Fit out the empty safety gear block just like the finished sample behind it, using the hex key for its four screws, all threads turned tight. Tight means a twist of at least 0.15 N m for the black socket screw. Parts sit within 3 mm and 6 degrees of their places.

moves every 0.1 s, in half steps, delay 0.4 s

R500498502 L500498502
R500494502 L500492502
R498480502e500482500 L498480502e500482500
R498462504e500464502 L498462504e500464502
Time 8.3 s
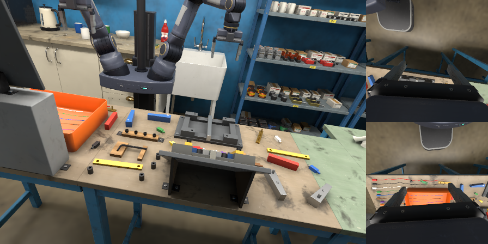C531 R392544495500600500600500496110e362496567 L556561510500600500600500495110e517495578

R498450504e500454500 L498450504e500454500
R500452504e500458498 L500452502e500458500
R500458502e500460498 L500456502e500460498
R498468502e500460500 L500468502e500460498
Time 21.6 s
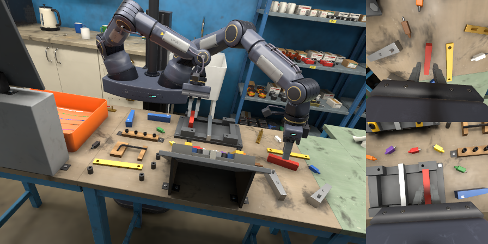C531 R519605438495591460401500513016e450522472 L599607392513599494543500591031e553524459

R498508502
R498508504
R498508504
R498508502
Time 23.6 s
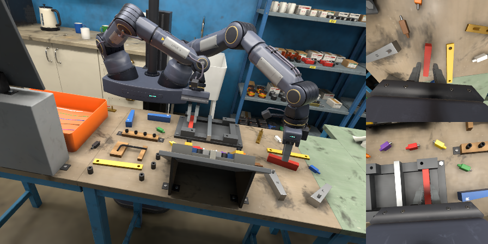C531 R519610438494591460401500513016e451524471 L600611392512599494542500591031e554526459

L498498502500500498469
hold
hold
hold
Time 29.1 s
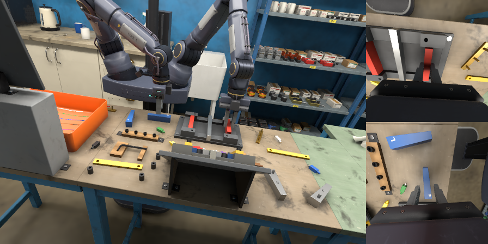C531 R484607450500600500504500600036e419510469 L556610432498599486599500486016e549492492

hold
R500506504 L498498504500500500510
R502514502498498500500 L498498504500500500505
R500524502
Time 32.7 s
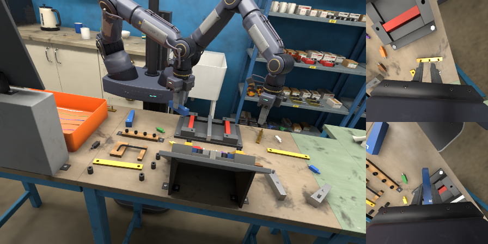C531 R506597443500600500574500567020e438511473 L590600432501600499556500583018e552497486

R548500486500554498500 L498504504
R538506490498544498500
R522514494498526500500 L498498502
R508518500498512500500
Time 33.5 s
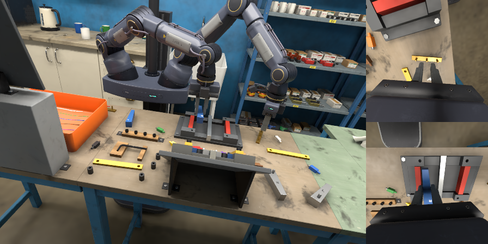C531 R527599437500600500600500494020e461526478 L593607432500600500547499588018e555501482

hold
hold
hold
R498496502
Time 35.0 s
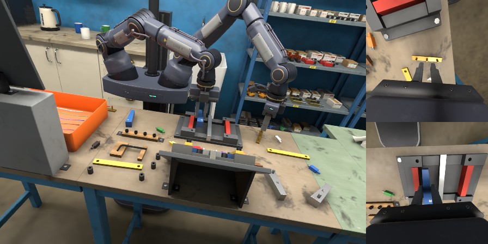C531 R527603436500600500600500492020e461527477 L593607432500600500547499588018e555501482

R498506504
R498504502
R498506502
R498506502e500514490
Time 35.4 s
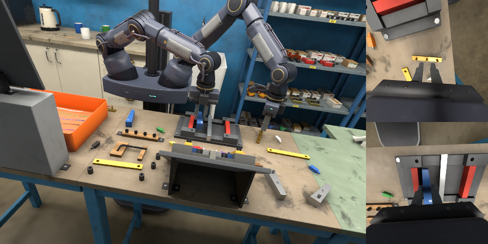C531 R527605436500600500600500492020e462528477 L593607432500600500547499588018e555501482

R498506502e500514492
R498506502e502510496
R498506504e504508498
R496506504e504506498
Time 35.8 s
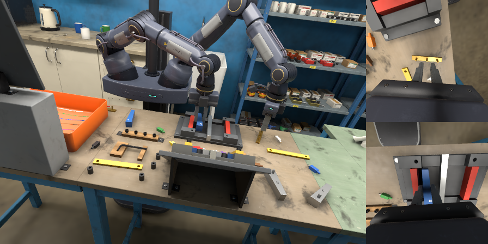C531 R527608436500600500600500492020e461530476 L593607432500600500547500588018e555501482

R498506502e504508500
R498504502e506506500
R498502502
hold
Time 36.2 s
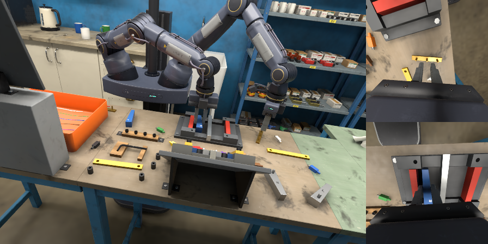C531 R527610437500600500600500492020e461531475 L593607432500600500547500588018e555501482

R498498502500500500500
hold
hold
R498500502500500500510 L496508502
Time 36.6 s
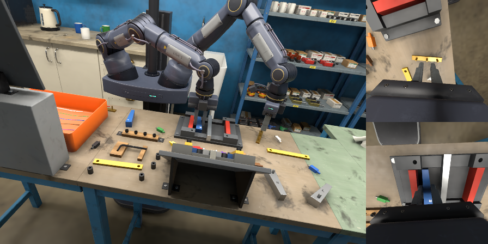C531 R527611436500600500600500492020e462531475 L593607432500600500547500588018e555501482

R498500502500500500505 L494518502498498500500
L496528504
L498532502
L498530502
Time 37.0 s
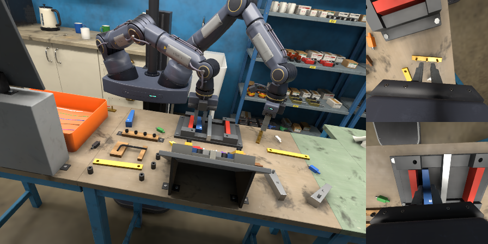C531 R527612436500600500600500492020e462532475 L593607432501600500547500588018e555501482

R496500504 L498522502500500500500
hold
hold
L498498502
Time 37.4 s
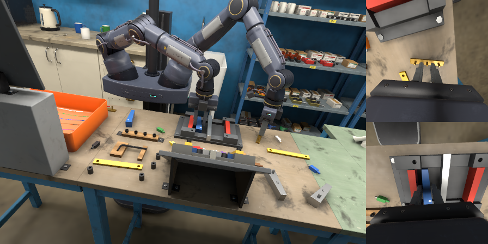C531 R527612436500600500600500492025e462532475 L593614432500600500546500589018e556503480

L498498502500500500482
hold
hold
hold
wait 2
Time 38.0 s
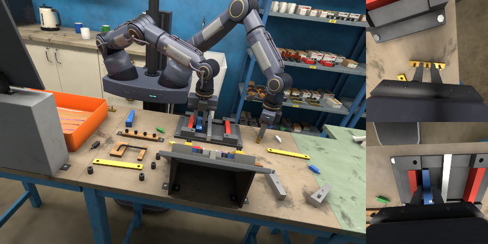C531 R527612436500600500600500492025e462532475 L593616432500600500546500589018e557505479

hold
hold
hold
hold
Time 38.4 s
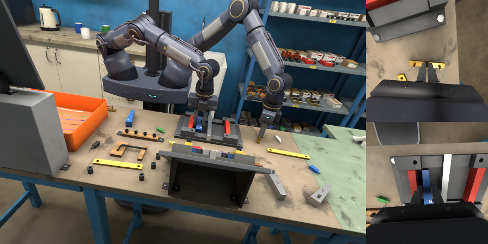C531 R527612436500600500600500492025e462532475 L593616432500600500546500589005e557505479

R498488502 L498488502
R498474502 L498474502
R494456506 L498450502
R486444512500496500503 L494432504500498500500
R464450526500490500500 L476434504500494500500
R436464540500484500500 L452446504500490500500
R406482548500478500500 L416468506500484500500
R386492548500474500500 L386484508500478500500
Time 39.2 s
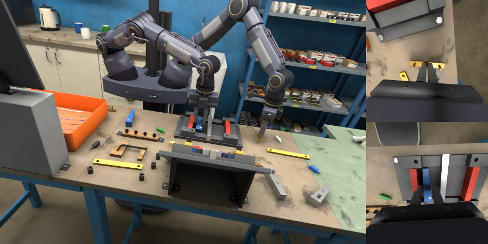C531 R526605437500600500600500493025e460527476 L593609432500600500546500589005e554501482

R376498540500472500500e398436502 L372492510500474500500
R372500532500472500500e396450502 L368496511500472500500
R370500528502472500500 L364498511500472502500
R368498526502472502500 L366498510500472502500
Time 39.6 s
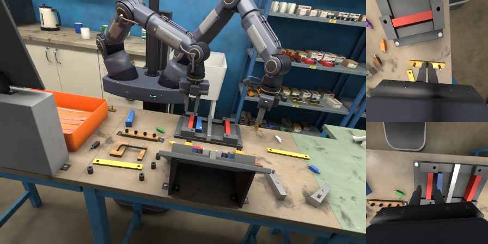C531 R514599444500600500600500504028e448513477 L583600433500600500539500592005e549495487

R370498528500472502500 L380500510500474500500
R368500528500472502500 L396506508500478500500
R368500526502472500500 L432514506500486502500
R370498524502472500500 L466522504500494502500
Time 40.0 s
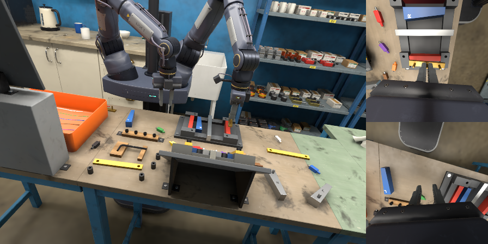C531 R487599451501600500597499524028e425500479 L554600434500600500520500598005e540488491

R370498526500472502500 L488520502
R374498526500472502500 L498512502500498500500
R372498526500472502500
R368500526500472500500 L500500502
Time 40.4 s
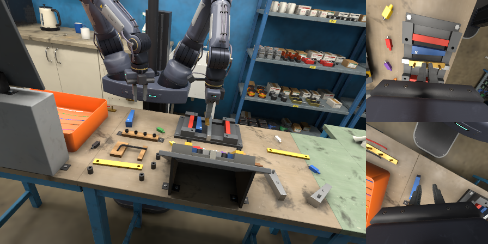C531 R459599456501600500590500544028e404493486 L533602436501600500505500600005e534486490

R368500526500472500500
R372498526500472502500
R370498526500472502500
R370500526500472502500
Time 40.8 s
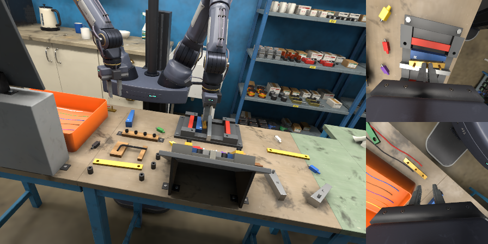C531 R432599461500600500578500562028e386489499 L532605436500600500503500600005e533487488

R372500524500472502500
R370498524500470502500
R372498526500470500500
R378502524500472500500
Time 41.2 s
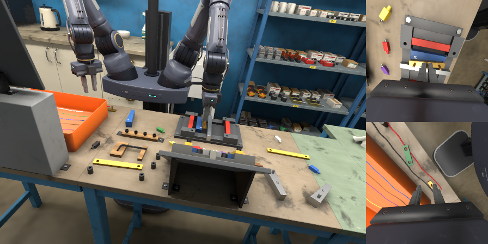C531 R400599467501600500562500578028e375486520 L532605436500600500503500600005e533487487

R398510520500478502500
R420520516500482502500
R456528508
R482532504500496502500
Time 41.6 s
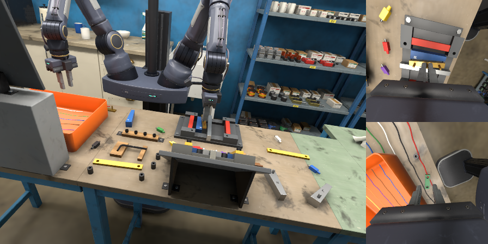C531 R375599472501600500546500589028e374485528 L532605436500600500503500600005e533487487

R496524502
R500514502e486508494
hold
hold
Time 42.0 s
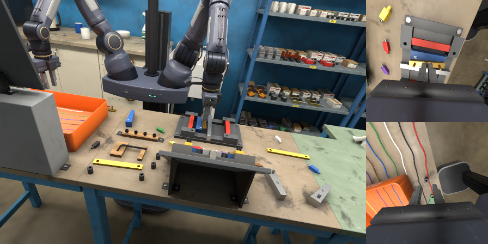C531 R358603475501600500534500594028e370487527 L532605436500600500503500600005e533487487

R502500500
hold
hold
R500498502
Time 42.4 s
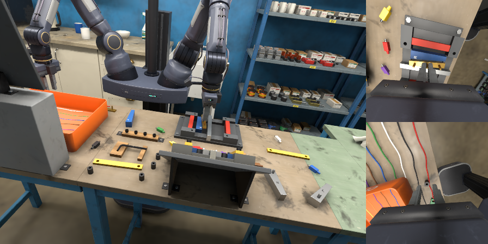C531 R358607475500600500534500594028e368489525 L532605436500600500503500600005e533487487

L502500502
hold
hold
hold
hold
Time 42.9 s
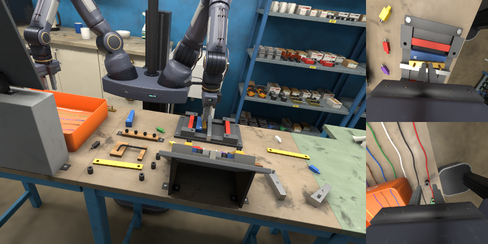C531 R358607475500600500534500594028e368489525 L532605436500600500503500600005e533487487

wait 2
L502500502
L504500502
L504504502
L502506502498502500500
L502508502
L500510502500500500500
L500510502
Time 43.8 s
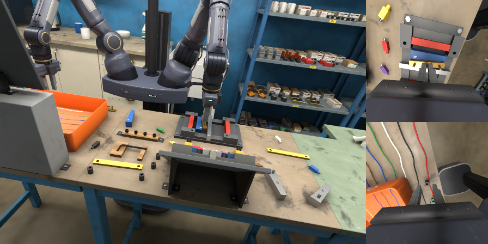C531 R358607475500600500534500594028e368489525 L532606436500600500503500600005e534488487

L500510502
L500510502
L500510502
L502510502
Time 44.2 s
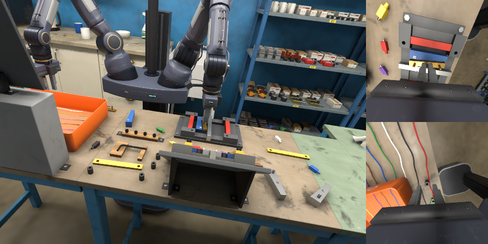C531 R358607475500600500534500594028e368489525 L533608436500600500504500600005e534488486

L502510502
L500510502
L500510502
L498506504
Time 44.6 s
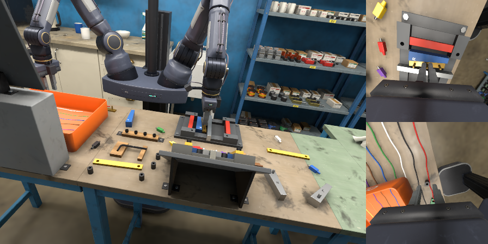C531 R358607475500600500534500594028e368489525 L532610436500600500504500600005e533489484

L494502504
L490500502
L490498502
L490498504
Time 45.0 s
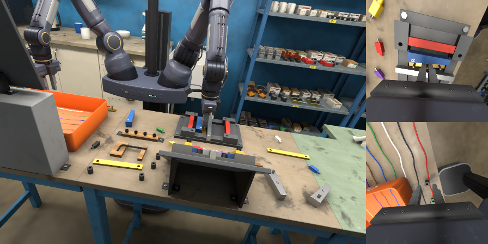C531 R358607475500600500534500594028e368489525 L533613436500600500504500600005e533490482

L490498504
L490498502
L490498502
hold
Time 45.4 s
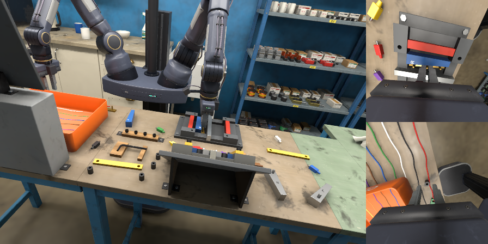C531 R358607475500600500534500594028e368489525 L531613436500600500504500600005e532490481

L498500502
hold
hold
R504512502 L502502502500500500510
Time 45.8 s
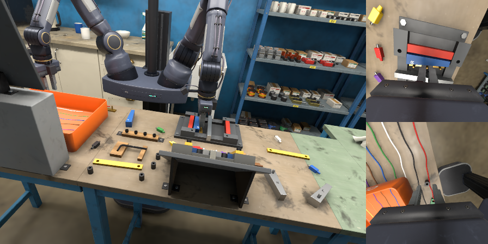C531 R358607475500600500534500594028e368489525 L529613436500600500504500600005e531490481

R508524500 L500502502500500500506
R506534500
R504536500
R502532502
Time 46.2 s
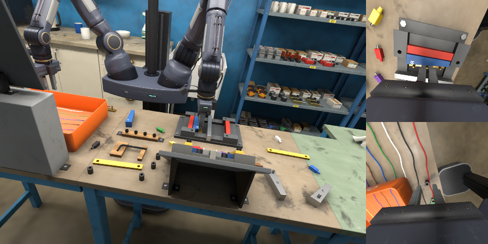C531 R358608475500600500534500594028e367489524 L529613436500600500504500600005e531490481

R500524502
R500512502 L502498502
hold
hold
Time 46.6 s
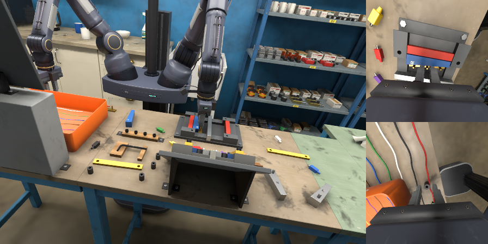C531 R359615475500600500534500594028e364492520 L528614436500600500504500600011e531490481

R500500502500500500472
hold
hold
hold
hold
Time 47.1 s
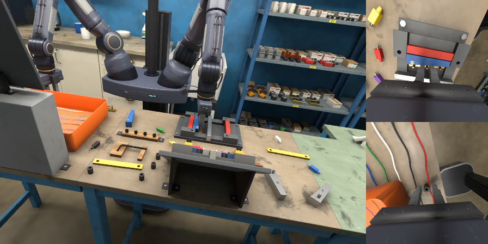C531 R359618475500600500534500594028e363493518 L529614436500600500504500600011e531490481

hold
hold
hold
hold
